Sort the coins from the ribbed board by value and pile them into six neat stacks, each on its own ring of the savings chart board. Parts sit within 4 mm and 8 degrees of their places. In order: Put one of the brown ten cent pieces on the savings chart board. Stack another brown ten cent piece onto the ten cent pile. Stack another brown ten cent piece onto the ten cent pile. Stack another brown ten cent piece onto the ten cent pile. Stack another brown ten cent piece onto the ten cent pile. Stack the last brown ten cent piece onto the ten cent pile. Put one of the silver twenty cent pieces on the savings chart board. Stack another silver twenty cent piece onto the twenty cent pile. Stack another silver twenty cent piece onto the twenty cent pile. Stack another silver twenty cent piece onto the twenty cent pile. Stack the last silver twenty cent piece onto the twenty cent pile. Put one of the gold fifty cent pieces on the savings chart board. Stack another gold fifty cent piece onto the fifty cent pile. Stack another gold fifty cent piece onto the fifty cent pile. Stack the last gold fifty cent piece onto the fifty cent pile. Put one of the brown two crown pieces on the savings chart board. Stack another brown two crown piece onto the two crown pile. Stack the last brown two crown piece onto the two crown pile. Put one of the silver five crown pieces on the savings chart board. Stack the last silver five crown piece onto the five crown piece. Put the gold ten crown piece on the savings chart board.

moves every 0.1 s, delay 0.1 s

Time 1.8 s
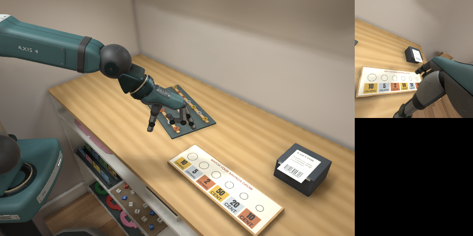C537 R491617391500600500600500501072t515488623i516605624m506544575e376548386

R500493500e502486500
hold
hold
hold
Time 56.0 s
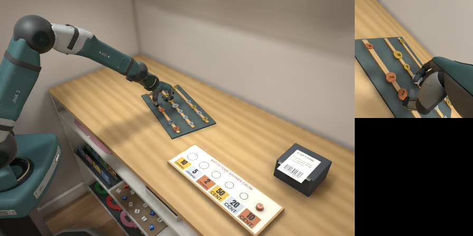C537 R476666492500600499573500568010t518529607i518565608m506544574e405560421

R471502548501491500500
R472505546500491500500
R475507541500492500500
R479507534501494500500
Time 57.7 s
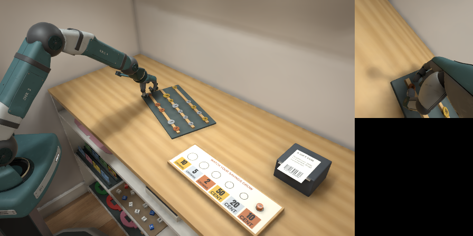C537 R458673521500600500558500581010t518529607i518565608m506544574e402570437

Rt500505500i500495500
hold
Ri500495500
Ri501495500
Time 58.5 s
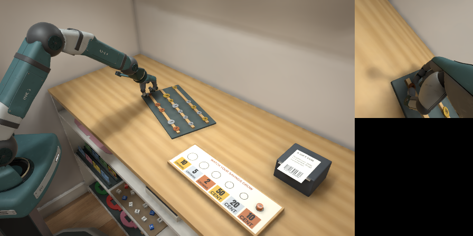C537 R458673521500600500558500581005t518531606i519560608m506544573e402570437

Rt500506497i500494497m500500497
R500497500m501500497
R501492499i501493497m501500497
R503489495500501500500m500500497
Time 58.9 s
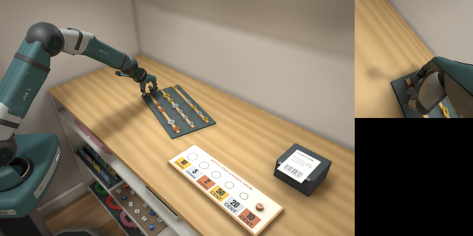C537 R458672521500600500558500581005t518532606i518560608m506544569e402570437

R505488490500502500500
R511488482500503500500m500500497
R517488473499505500500
R522493463500507500500m500500497
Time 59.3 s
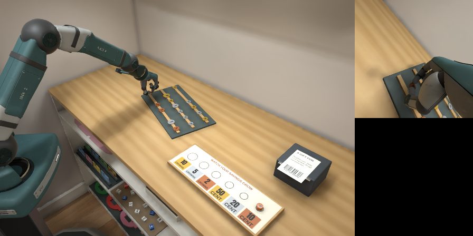C537 R462667516500600500561500579005t518532606i518560608m506544566e402566433

R526497456500509500500
R528499453500509500500
R529500453499509500500m500501499
R529500453499510500500
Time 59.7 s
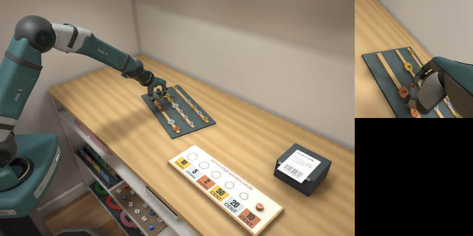C537 R474665495500600500572500569005t518532606i518560608m506544563e404561423

R529500452500510500500
R529500452500510500500
R529500452499510500500
R529500452499510500500
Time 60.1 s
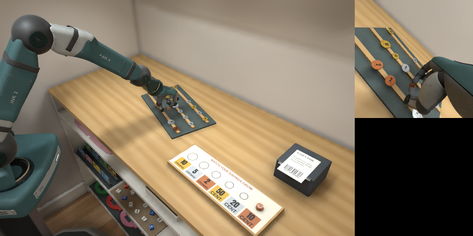C537 R484666477500600500581500559005t518532606i518560608m506545563e406559417

R529500452500510500500
R529500451500511500500
R529500451500511500500
R529500451499510500500
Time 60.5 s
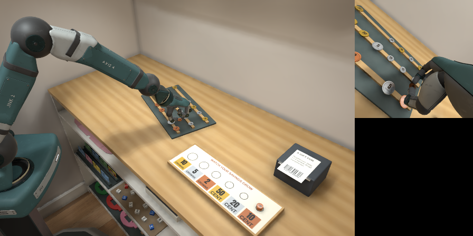C537 R496665457500600501589500545005t518532606i518560608m506545563e410558410

R529500451499510500500
R528500452500510500500
R528499452500510499500
R528500451500510499500
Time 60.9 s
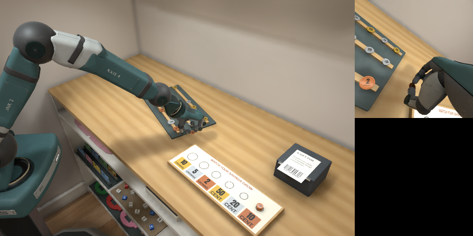C537 R507666437500600500595500531005t518532606i518560608m506545563e414559403

R529500451499509500500
R528500451499509500500
R528500452500509500500
R528500452500509500500
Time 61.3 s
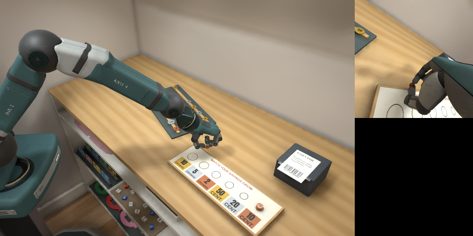C537 R519666417500600500598500517005t518532606i518560608m506545563e419562396

R528500451500509499500
R527499452500509499500
R527500452500508500500
R528500452499508500500
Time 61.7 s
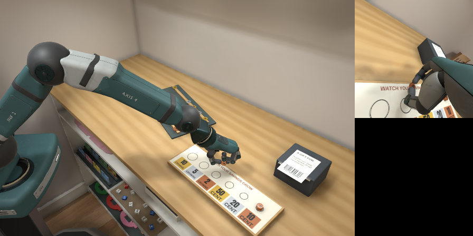C537 R531665397500600500600500504005t518532606i518560608m506545563e426567389

R528500452500508499500
R527501452500507499500
R526502453499507499500
R523503459500506499500
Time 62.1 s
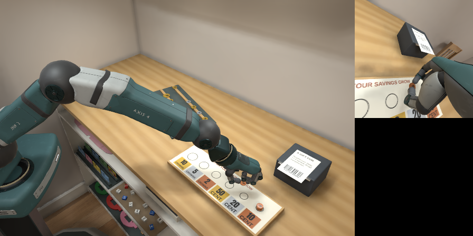C537 R543666376499600500600501493005t518532606i518560608m506545563e433575382

R519503466500505500500
R513502475500503500500
R508502484500502499500
R504501492
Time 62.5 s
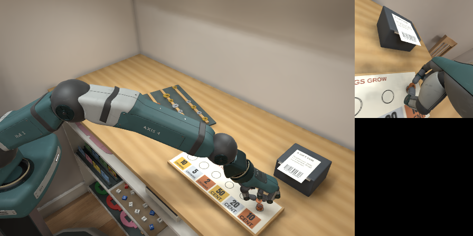C537 R550667364499600500599501486005t518532606i518560608m506545563e438584376

hold
hold
hold
R499504500
R499508499
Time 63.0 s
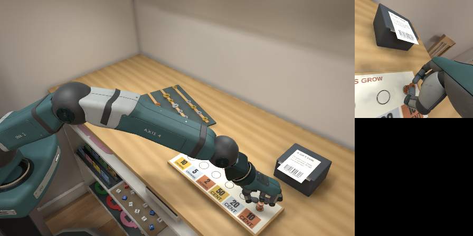C537 R550667362500600500599500485005t518532606i518560608m506545563e439585375

R499508499
R500505500t500504498i501494497
Rt500501499i500498499
Rt500499500i500501500
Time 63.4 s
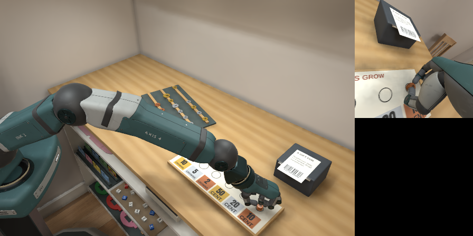C537 R550670362500600500599500485005t518532606i518560608m506545563e439586375

Rt500497501i500503500
hold
Rt500499500m500499504
Rt500498499i500503499m500498507
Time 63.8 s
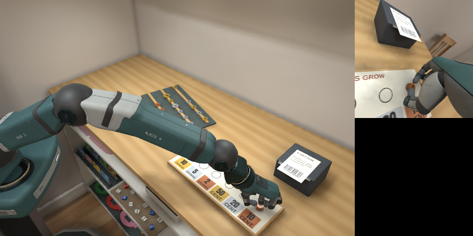C537 R550670362500600500599500485009t518530607i518563608m506545563e439586375

R500496500i499503499m500498507
R500492500m500500506
R498491504500499500500m500501505
R495492509
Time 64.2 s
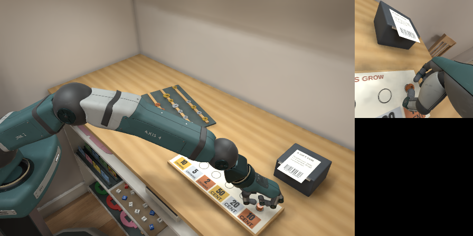C537 R550668362500600500599500485011t518528606i517566607m506542571e439586375

R491492518500497500500
R487493528500496500500
R483495538500494500500
R479499544500493501500
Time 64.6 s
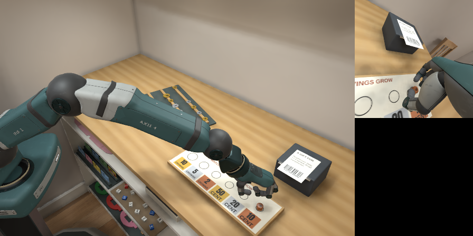C537 R547665370501600500599499489012t518528606i517566608m506543574e436580378

R478500547500493501500
R479500547500493500500
R478500548500492500500
R478500548500492501500
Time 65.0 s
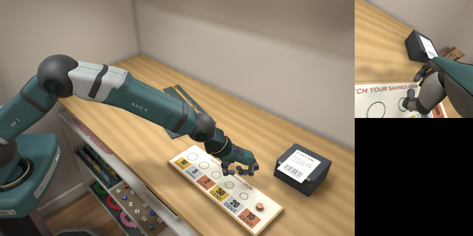C537 R538665389501600500600499500012t518528606i517566608m506543574e430572386

R478500549500492501500
R478500549500492500500
R478500549500492500500
R478500549500491501500
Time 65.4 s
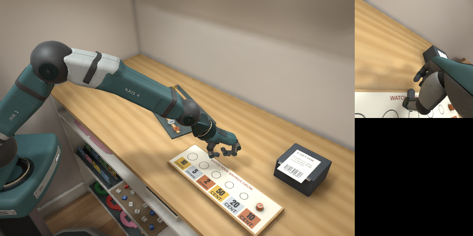C537 R529665410500600500599500513012t518528606i517566608m506543574e425567393

R478500548500491501500
R478499548500491500500
R477500549501491500500
R478500549501491500500
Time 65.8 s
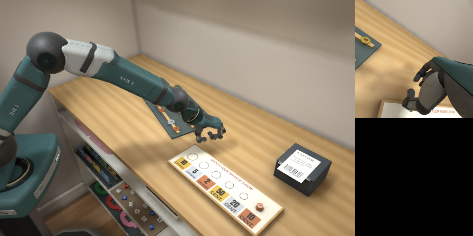C537 R520665430500600499597500526012t518528606i517566608m506543574e421564400

R478503549500491500500
R478506548500491500500
R480508542500492501500
R483507535500494501500
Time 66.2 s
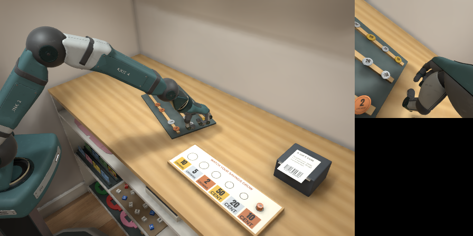C537 R511666450500600500592500539012t518528606i517566608m506543574e418564408

R488507525501496500500
R492507517501497500500
R496505509500498500500
hold
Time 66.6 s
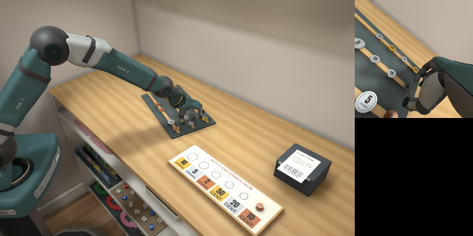C537 R505669461500600500589500545012t518528606i517566608m506543574e418565412

hold
hold
R500504500
R500507499
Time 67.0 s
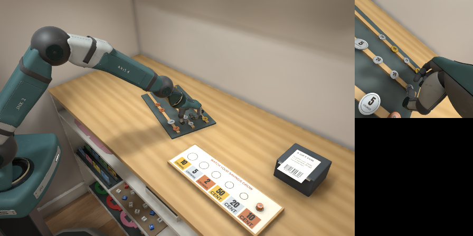C537 R505670462500600500589500546012t518528606i517566608m506543574e418566413

R500507499
R500505500
hold
hold
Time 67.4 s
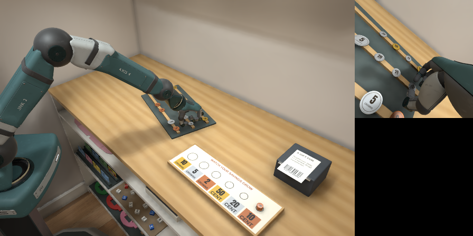C537 R505673462500600500589500546012t518528606i517566608m506543574e419567413

Rt500505500i501495500
hold
Ri501495500
Rt500501500i500498500
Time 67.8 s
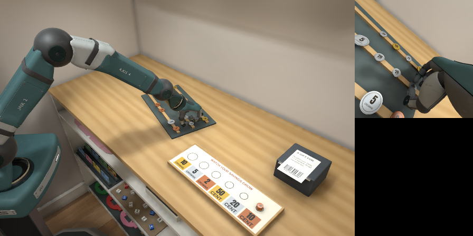C537 R505673462500600500589500546007t518531606i518563608m506543574e419567413

Rt500499499i500498499
Rt500501498i500496498m500500498
Rt500504498i501495497m500500497
R500496500m500500497
R501492499t500506498i501494498m500500497
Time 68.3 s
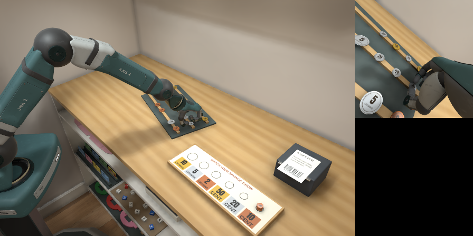C537 R505673462500600500589500546007t518531606i518562608m506544572e419567413

R502489496500501500500m500500497
R504487491500502500500m500500497
R507486481500504500500i501494497m500500497
R512487472500505500500
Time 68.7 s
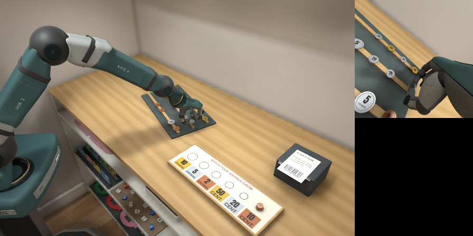C537 R506668459500600500590500544007t518531607i518561608m506544568e417565412

R516492463500507500500m500500497
R519497456500509500500
R520500452500509500500
R520500452500509500500m500501498
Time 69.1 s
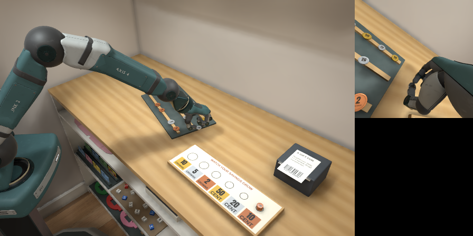C537 R513665443500600500594500533007t518531607i518561608m507544565e418563406

R520500452500509500500
R520500451500509500500
R520500451500509500500
R520500451500508500500
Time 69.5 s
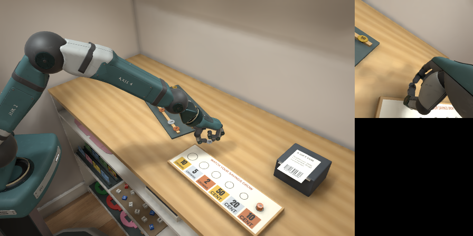C537 R521665423500600500598500520007t518531607i518561608m507545563e421564399

R520500452499508500500
R520500452500508500500
R520499451500509499500
R519500451500508499500
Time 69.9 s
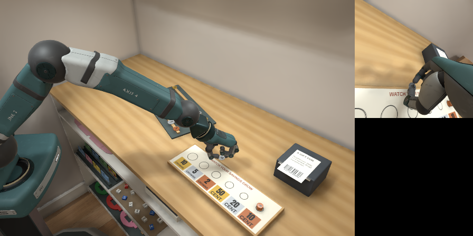C537 R530665403500600500600500508007t518531607i518561608m507545563e425567391

R519503452500508500500
R519506453500508500500
R517508458499506500500
R514508465499505499500
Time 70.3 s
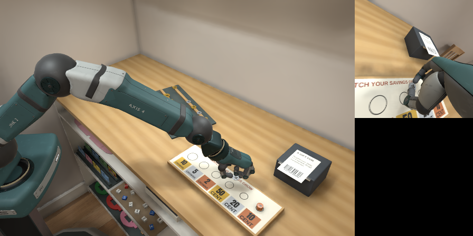C537 R538667383499600500600501496007t518531607i518561608m507545563e430572384

R510508475500504499500
R506507484
R503504492500501500500
hold
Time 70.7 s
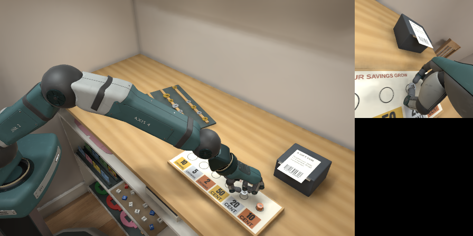C537 R541670374500600500600500491007t518531607i518561608m507545563e434577380

R499500499
hold
R500501499
R500504500
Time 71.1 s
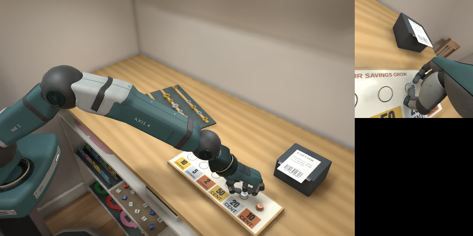C537 R541670373500600500600500491007t518531607i518561608m507545563e434577379

R500508500
R500507500
R500504499t500505498i501496498
Rt500502499i500498499
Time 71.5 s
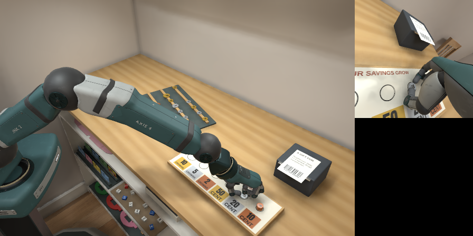C537 R541673373500600500600500491007t518531607i518561608m507545563e435578379

Rt500499500i500501500
R500501500t500497500i500502500
Rt500497501
Rt500499500i500502500m500499503
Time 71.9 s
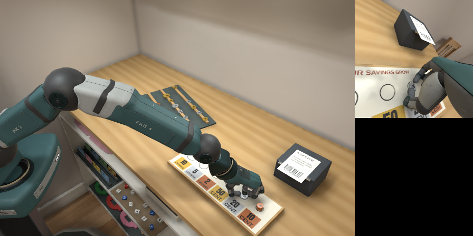C537 R541673373500600500600500491009t518529607i518563608m507545563e435578379

R500499500t500499500i499503500
R500496500i499503500
R500492501m500500503
R498489504m500500505
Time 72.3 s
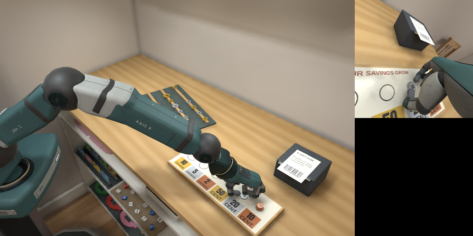C537 R541672373500600500600500491012t518528607i517566608m506544566e435578379

R496487509500498500500m500500506
R492486518500497500500m500500505
R488487528500495500500m500500503
R483492538500494500500m500500502
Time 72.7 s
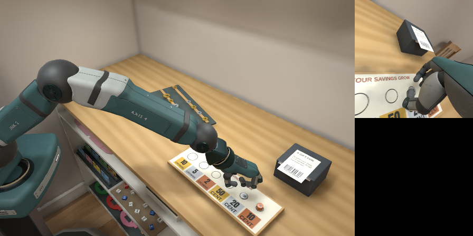C537 R539666379500600500600500494012t518528607i517566608m506543573e432574381

R481497544500493500500i500499500
R480500547500492500500
R480500548500492501500
R480500548500492501500
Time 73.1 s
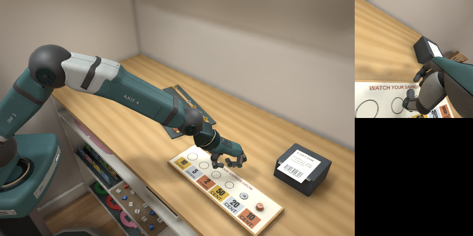C537 R531665397501600500600499505012t518528607i517566608m506543574e427568388

R480500549500491500500
R480500549500491500500
R480500549500491500500
R480500549500491501500
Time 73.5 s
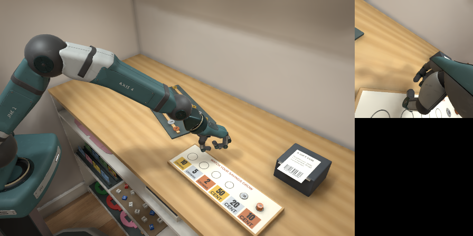C537 R523665418500600500598500518012t518528607i517566608m506543574e422565395

R479499549501491501500
R479500549501491500500
R479500549501491500500
R479500549500491500500
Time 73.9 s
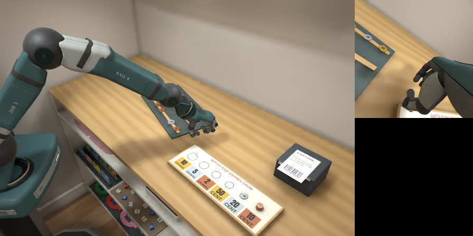C537 R514665438500600500595500532012t518528607i517566608m506543574e419563402

R479501549500491500500
R479503549500491500500
R480506548500491501500
R482508542500492500500
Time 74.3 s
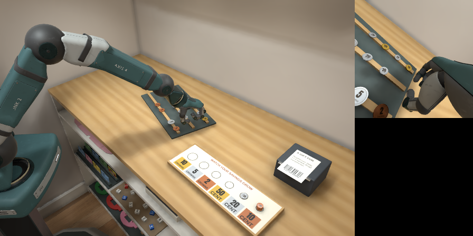C537 R506666459500600500590500544012t518528607i517566608m506543574e416563410

R485507535501494500500
R489507525501496500500
R492507516500497500500
R496504508
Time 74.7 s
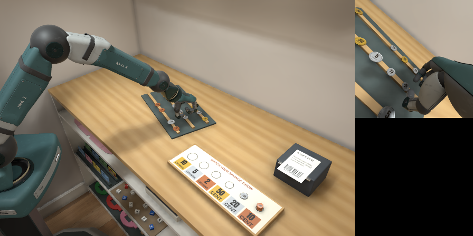C537 R501669472500600500586500552012t518528607i517566608m506543574e416566416

R498501503
hold
hold
R500504500
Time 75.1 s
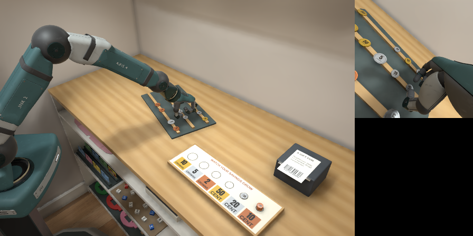C537 R500670473500600500585500553012t518528607i517566608m506543574e416566417

R500507500
R500508500
R500505500
R500502500
